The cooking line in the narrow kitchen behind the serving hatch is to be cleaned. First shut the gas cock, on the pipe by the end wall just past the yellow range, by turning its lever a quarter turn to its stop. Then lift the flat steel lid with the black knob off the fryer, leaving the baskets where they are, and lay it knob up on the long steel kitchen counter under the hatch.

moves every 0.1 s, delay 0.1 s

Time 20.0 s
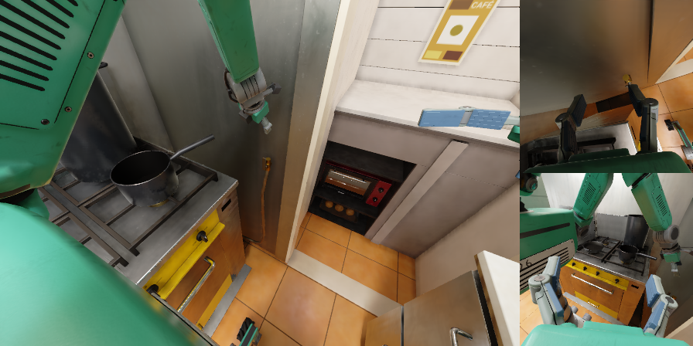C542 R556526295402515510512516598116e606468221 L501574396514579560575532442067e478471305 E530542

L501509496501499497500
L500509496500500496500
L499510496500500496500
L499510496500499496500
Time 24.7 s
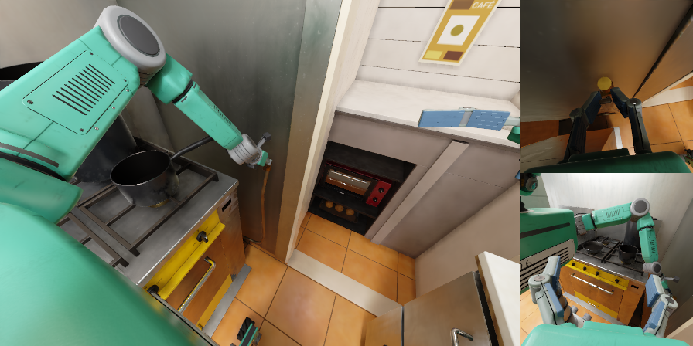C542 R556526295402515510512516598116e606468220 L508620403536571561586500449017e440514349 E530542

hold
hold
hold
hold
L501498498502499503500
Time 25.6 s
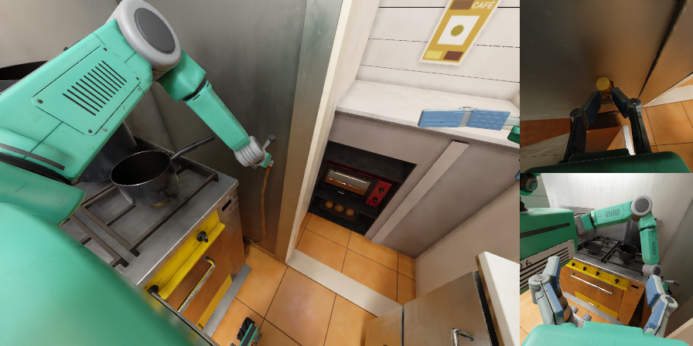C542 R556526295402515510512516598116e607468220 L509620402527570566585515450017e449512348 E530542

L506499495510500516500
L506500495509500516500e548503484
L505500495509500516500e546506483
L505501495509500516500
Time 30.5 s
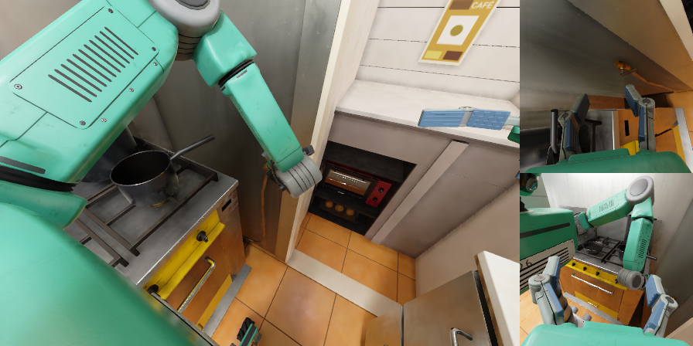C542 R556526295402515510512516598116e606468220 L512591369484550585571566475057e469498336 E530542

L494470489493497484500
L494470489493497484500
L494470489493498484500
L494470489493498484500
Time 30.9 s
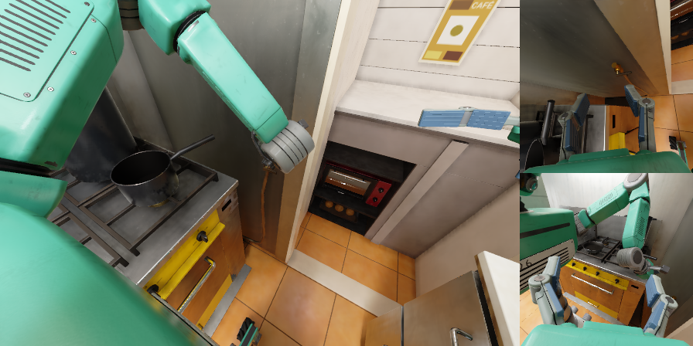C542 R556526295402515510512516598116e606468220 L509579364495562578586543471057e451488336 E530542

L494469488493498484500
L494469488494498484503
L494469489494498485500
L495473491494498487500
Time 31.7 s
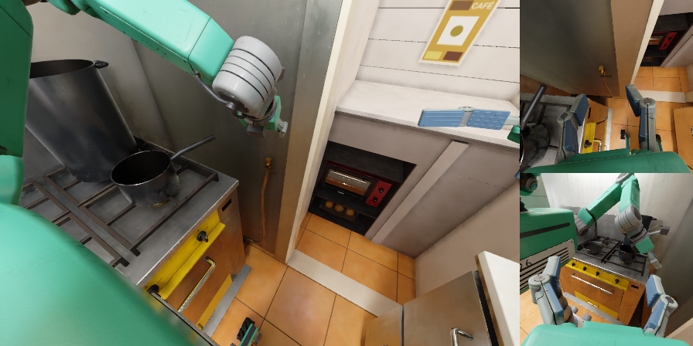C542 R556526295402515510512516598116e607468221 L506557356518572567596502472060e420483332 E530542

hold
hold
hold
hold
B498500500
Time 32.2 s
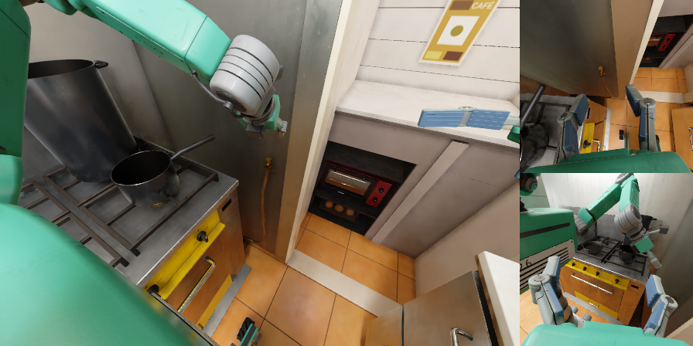C542 R556526295402515510512516598116e607468221 L506557356519572567596501472060e419483332 E530542

B495500500
B492500500
B489500500
B485500500
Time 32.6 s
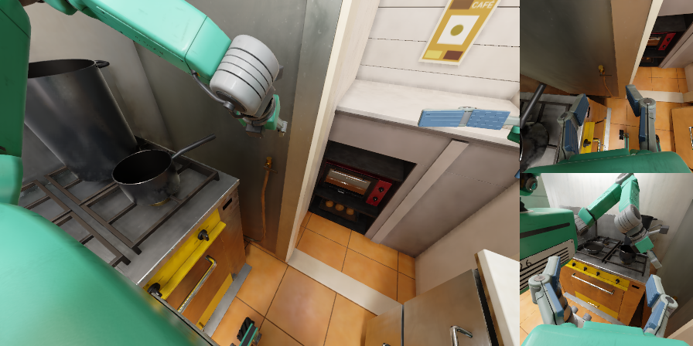C542 R556526295402515510512516598116e606468220 L506557356519572567596501472060e419483332 E530542

B481500500
B478500500
B475500500
B472500500
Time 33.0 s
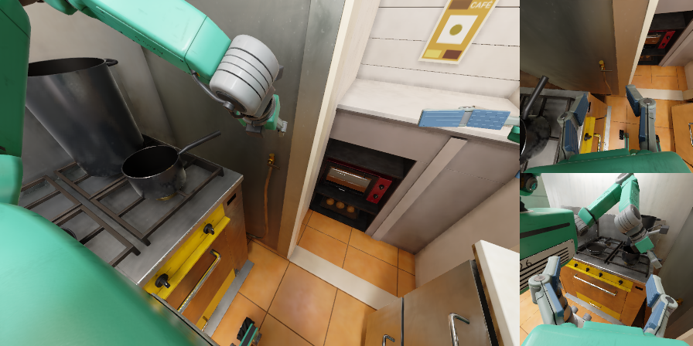C542 R556526295402515510512516598116e606468220 L506557356519572567596501472060e419483332 E530542

B469500500
B466500500
B463500500
B459500500
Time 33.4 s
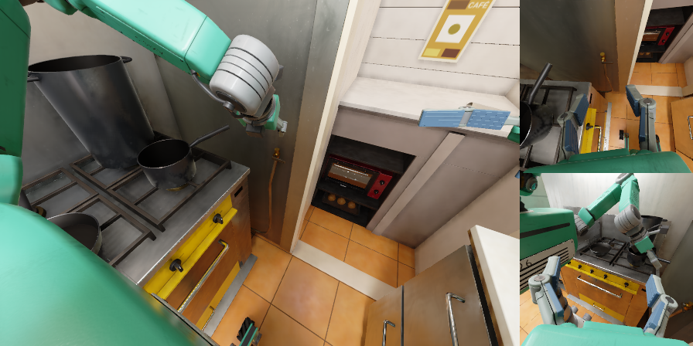C542 R556526295402515510512516598116e606468220 L506557356519572567596501472060e419483332 E530542

B456500500
B454500500
B451500500
B449500500
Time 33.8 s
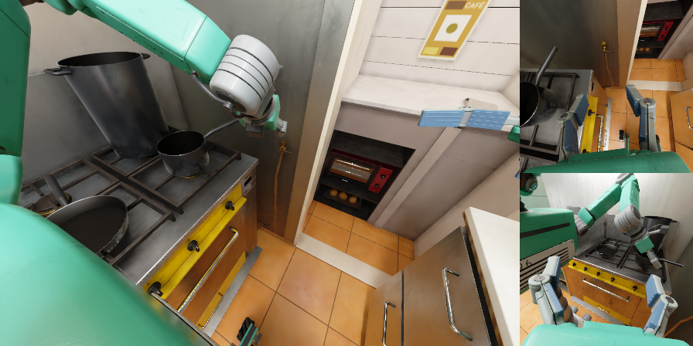C542 R556526295402515510512516598116e606468220 L506557356519572567596501472060e419483332 E530542

B446500500
B444500500
B442500499
B440500499
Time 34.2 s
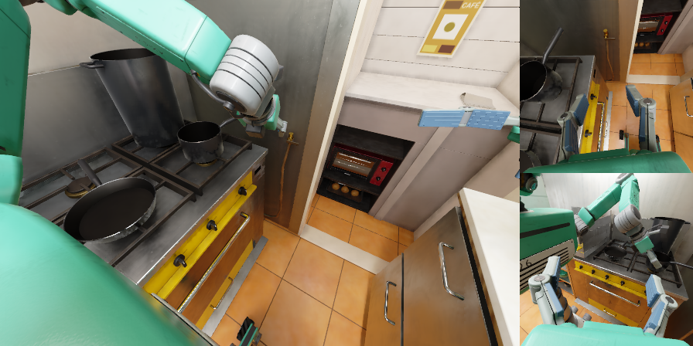C542 R556526295402515510512516598116e606468220 L506557356519572567596501472060e419483332 E530542

L500498499 B438500500
B436500500
B434500500
B432500500
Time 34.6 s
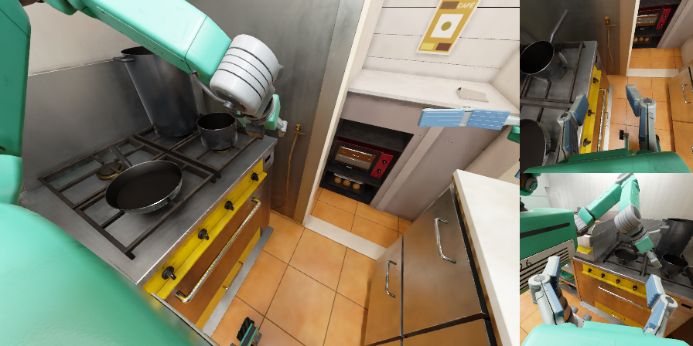C542 R556526295402515510512516598116e606468220 L506557356519572567596501472060e419483332 E530542

B431500500
B430500500
B428500500
B427499500
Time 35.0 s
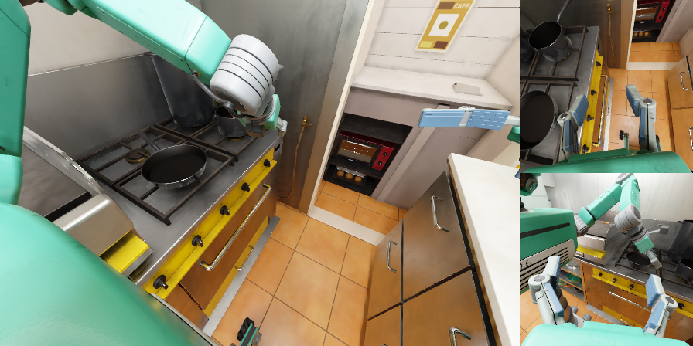C542 R556526295402515510512516598116e606468221 L506557356519572567596501472060e419483332 E530542

B426499500
B426500500
B426500500
B425500500
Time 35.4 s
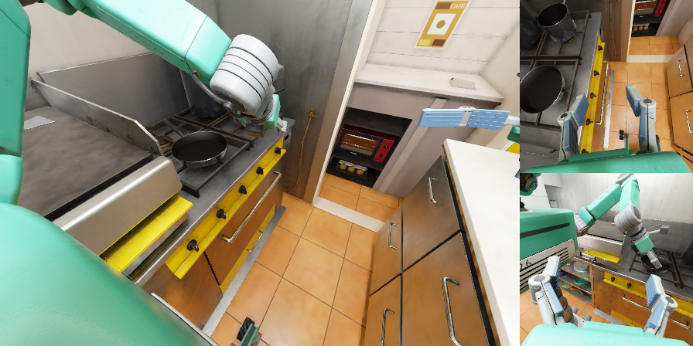C542 R556526295402515510512516598116e606468221 L506557356519572567596501472060e419483333 E530542

B425500500
B424500500
B424500500
B425500500
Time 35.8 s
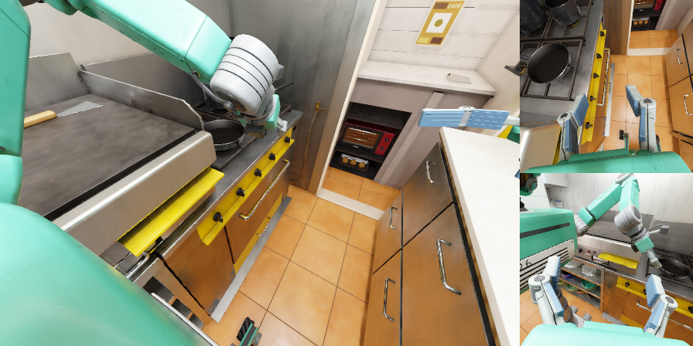C542 R556526295402515510512516598116e606468221 L506557356519572567596501472060e419483332 E530542

B425500500
B425500499
B426500499
B427500500
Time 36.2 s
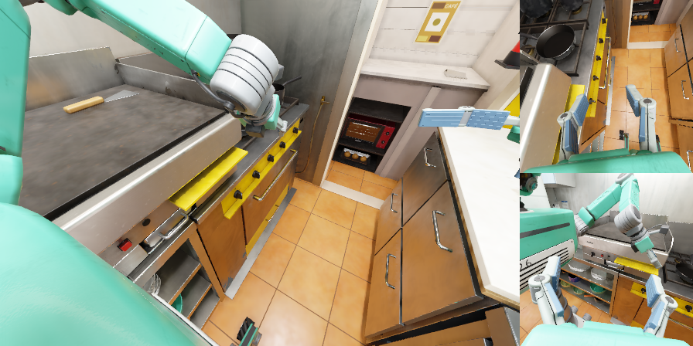C542 R556526295402515510512516598116e607468221 L506557356519572567596501472060e419483332 E530542

B428500500
B429500500
B430500500
B431500500
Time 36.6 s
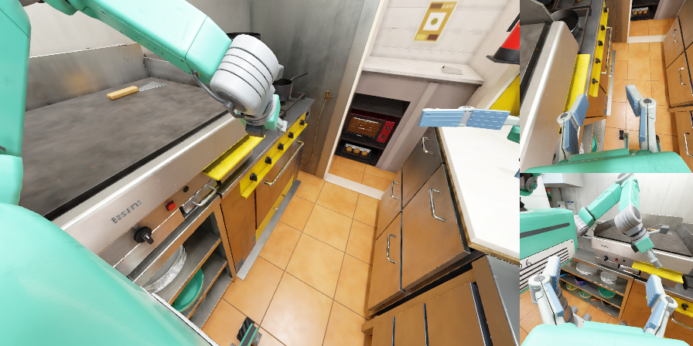C542 R556526295402515510512516598116e607468221 L506557356519572567596501472060e419483332 E530542

B433500500
B435500500
B437500500
B438499500
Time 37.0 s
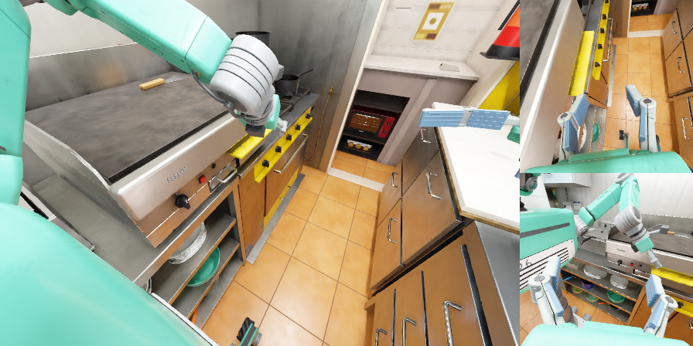C542 R556526295402515510512516598116e607468221 L506557356519572567596501472060e420483333 E530542

B441499500
B443500500
B445500500
B447500500
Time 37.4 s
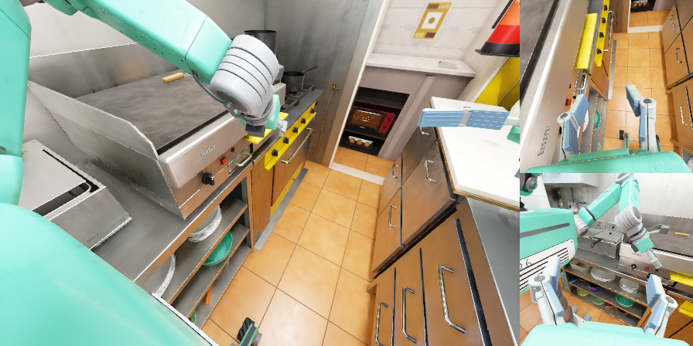C542 R556526295402515510512516598116e606468221 L506557356519572567596501472060e419483333 E530542

B450500500
B453500500
B456500500
B458500500
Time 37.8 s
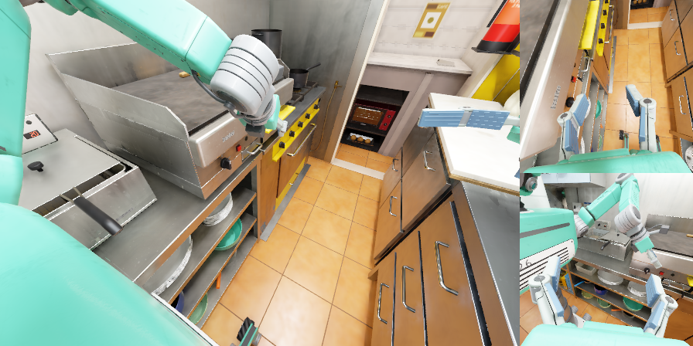C542 R556526295402515510512516598116e605468219 L506557356519572567596501472060e418483331 E530542

B461500500
B464500500
B467500500
B470500500
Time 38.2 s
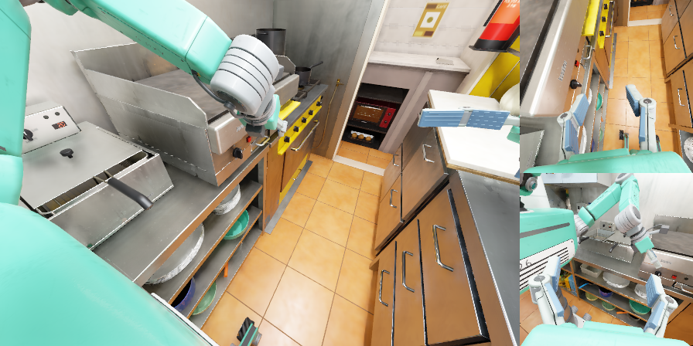C542 R556526295402515510512516598116e607468221 L506557356519572567596501472060e420483333 E530542

B473500500
B476500500
B480500500
B483500500
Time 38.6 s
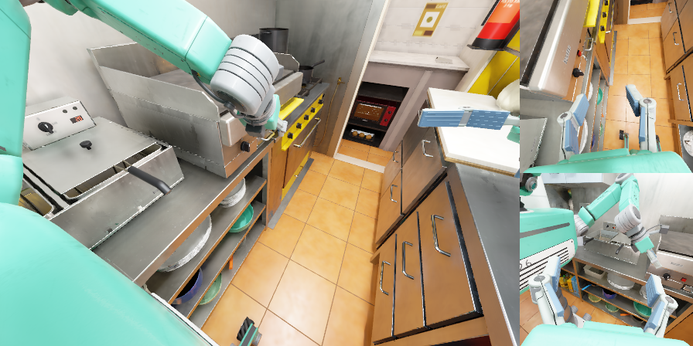C542 R556526295402515510512516598116e607468221 L506557356519572567596501472060e420483333 E530542

B487500500
B490500500
B493500500
hold
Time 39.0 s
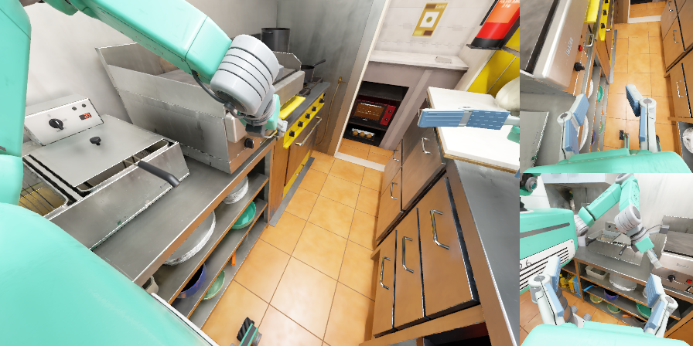C542 R556526295402515510512516598116e607468221 L506557356519572567596501472060e420483333 E530542

hold
hold
B499500500
B491500500
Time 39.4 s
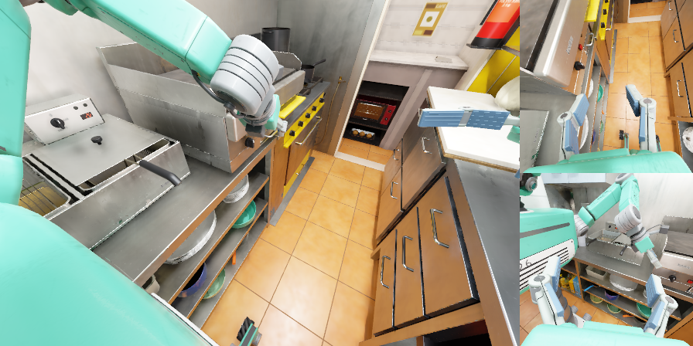C542 R556526295402515510512516598116e606468220 L506557356519572567596501472060e419483332 E530542

B479501500
B465502500
B454502500
B446502500
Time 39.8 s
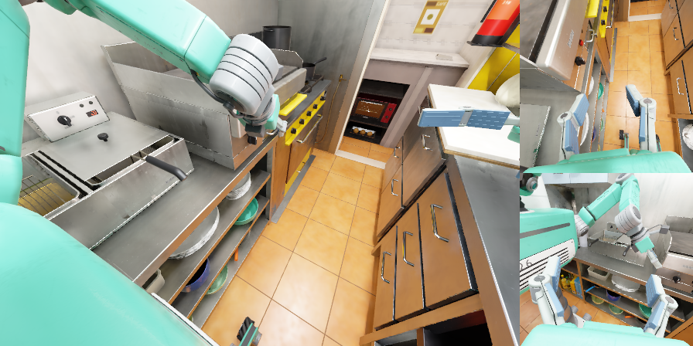C542 R555526295402515509512517598116e605468219 L505557355518572566596501472060e418483331 E530542

B442503500
B440503499
B444503499
B451502500
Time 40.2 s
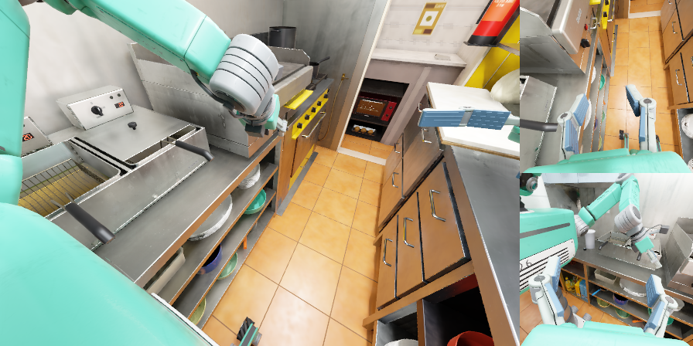C542 R556526295402515510512516598116e606468220 L506557356519572567596501472060e419483332 E530542

B461502500
B473501500
B487500500
hold
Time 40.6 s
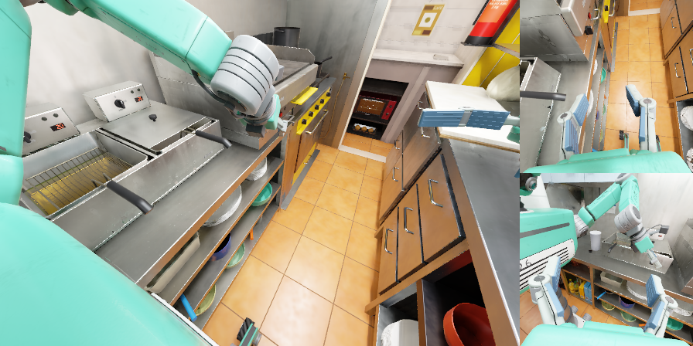C542 R556526296402515510512516598116e607468222 L506557356519572567596501472060e420483333 E530542

hold
hold
hold
hold
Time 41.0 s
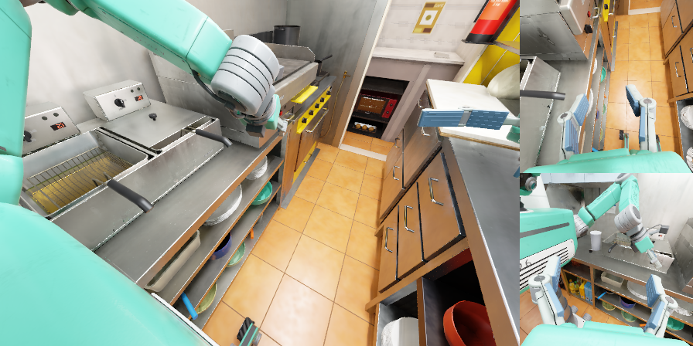C542 R556526295402515510512517598116e606468220 L506557356518572567596501472060e419483332 E530542

hold
hold
hold
hold
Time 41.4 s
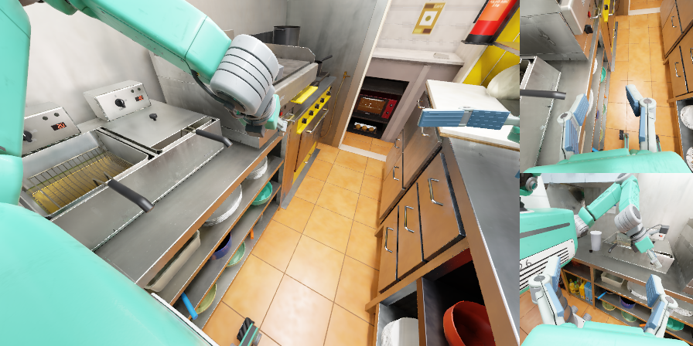C542 R556526295402515510512516598116e606468221 L506557356519572567596501472060e419483332 E530542

L490497504500499500500
L479497511500497500500
L467496517500495500500
L458495522499494500500
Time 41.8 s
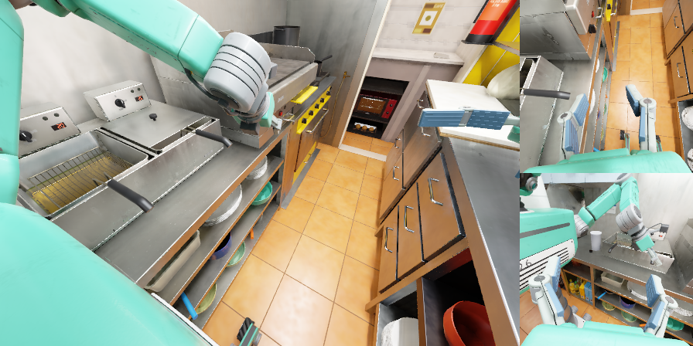C542 R556526295402515510512516598116e606468221 L501556359517572567597501474060e414484332 E530542

L454495524499493500500
L453496525500493500500
L454496525500493500500
L455497525499493500500
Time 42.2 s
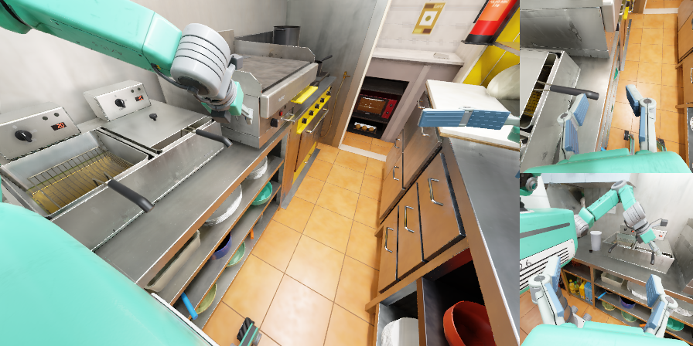C542 R556526295402515510512516598116e607468221 L480555371510573567599500484060e390494328 E530542

L455497525500493500500
L455497524500493501500
L455497524500493501500e473532492
L455498524500492500500e474540494
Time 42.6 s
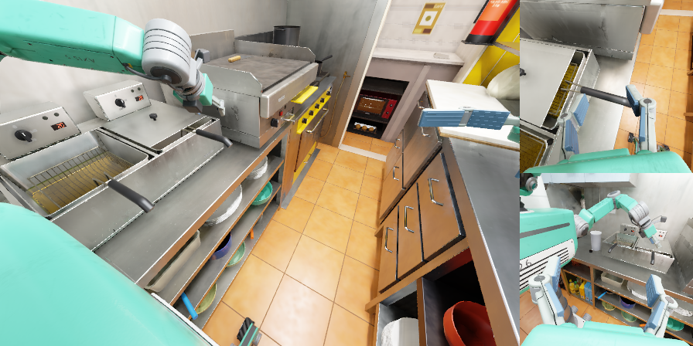C542 R556526295402515510512516598116e607468220 L463555381505574567600500493060e379504324 E530542

L455499525500492500500e477539493
L455500525500493501500e482536493
L455499524501493501500e485532492
L455499523501492501500
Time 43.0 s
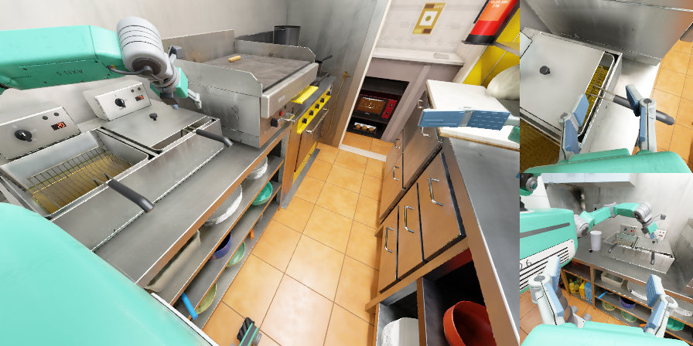C542 R556526295402515510512516598116e607468220 L443555393498575567600499504060e368522321 E530542

L455499524501492500500
L455501524500492500500
L455502524500493501500
L455501524501493501500
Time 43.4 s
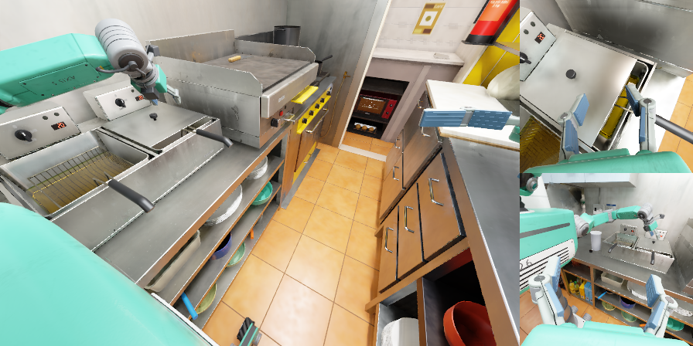C542 R556526295402515510512516598116e607468220 L423556404491575566599499515060e363532317 E530542

L457501523501493500500
L461501522501493500500
L469501517501494501500
L479500510501496501500
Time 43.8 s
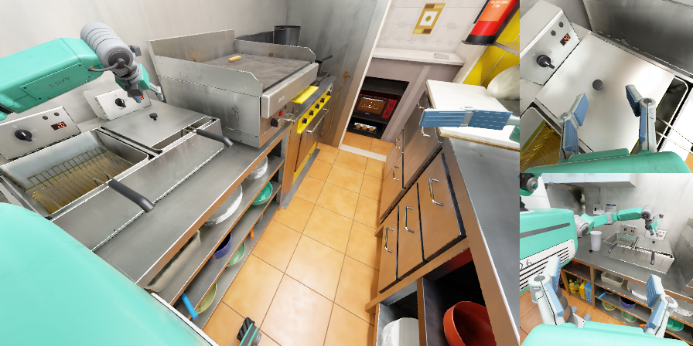C542 R556526295402515510512516598116e608468220 L404558415484575564597499525060e362536315 E530542

L490498504
hold
hold
hold
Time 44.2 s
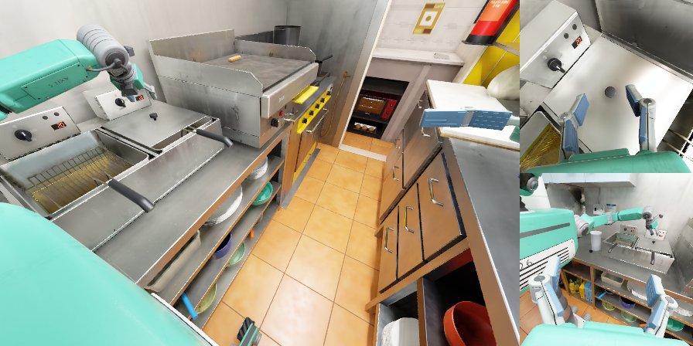C542 R556526295402515510512516598116e608468220 L398559419481574564596500528060e362537315 E530542

hold
hold
L500507501
L500517505500500500497
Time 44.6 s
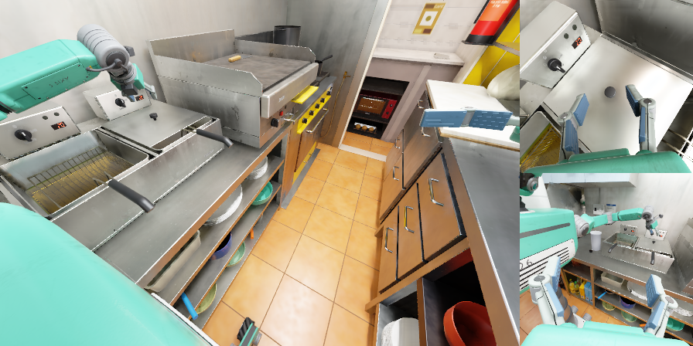C542 R556526295402515510512516598116e608468220 L398559419481574564596500528060e362537315 E530542

L499524507
L499525508500500500496
L498522507
L498516506
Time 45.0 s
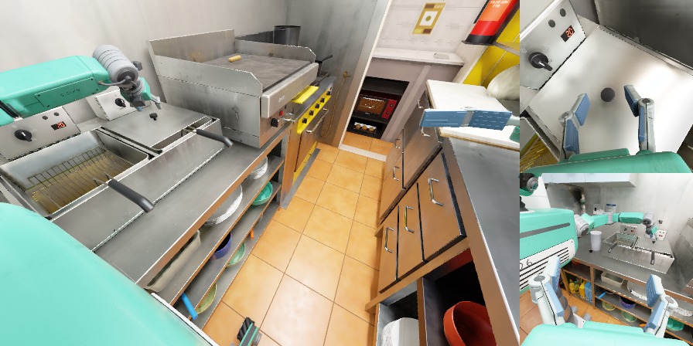C542 R556526295402515510512516598116e608468220 L398570423481575564596500528056e363536316 E530542

L499513505
L499513504
L498511504
L498509504
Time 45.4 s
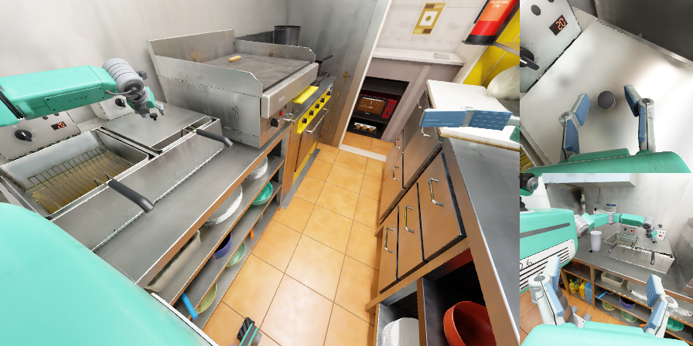C542 R556526295402515510512516598116e608468220 L397578426481575564596500528056e364534318 E530542

L499505502
hold
hold
L501497498501500500460
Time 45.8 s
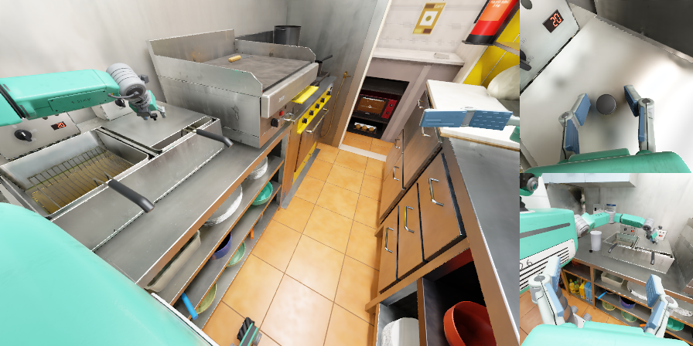C542 R556526295402515510512516598116e608468220 L396580427481575564596500528056e365533319 E530542

L501497498501500500460
L500498498500500500460
L500498498500500500460
L500498498500500500476
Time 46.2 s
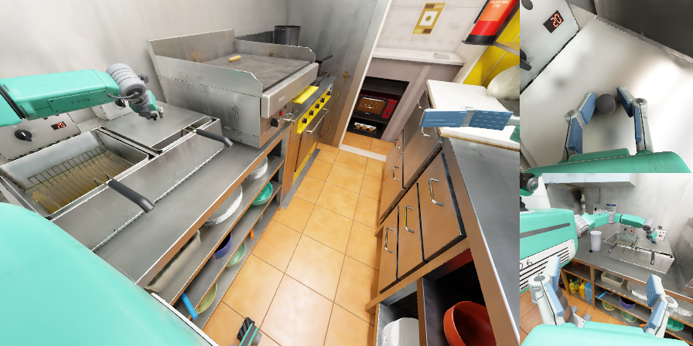C542 R556526295402515510512516598116e608468220 L396580427481574564596500528025e364533319 E530542

hold
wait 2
L501491497
L502485497
L504481496
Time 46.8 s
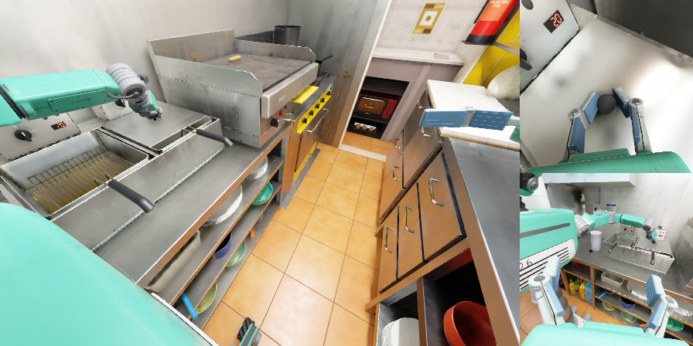C542 R556526295402515510512516598116e608468220 L396579427481574564596500528023e364533318 E530542

L507482494
L512486492
L515490490
L517492489
